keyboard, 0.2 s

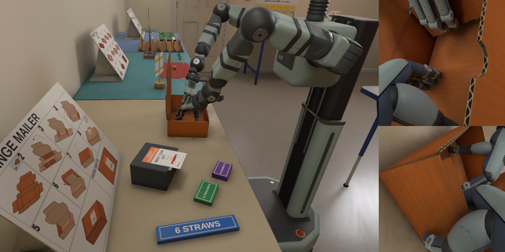R 5 492 1047, -34 94 -1, 0 -1 -100, 21, tips 12 25 103, 18 59 105, 3 58 105, -10 56 102. L 20 506 912, -4 100 2, 76 4 -65, 81, tips 13 10 103, 18 -89 104, 4 -90 106, -11 -90 102. Base. Camera 1318, 2 50 87, 100 -4 0

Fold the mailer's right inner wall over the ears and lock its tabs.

R> r1 w2 k2 q1 x17 thumb 1 4 -2 index 0 -4 -2 middle 0 -3 -1 ring 0 -2 0 L> x9
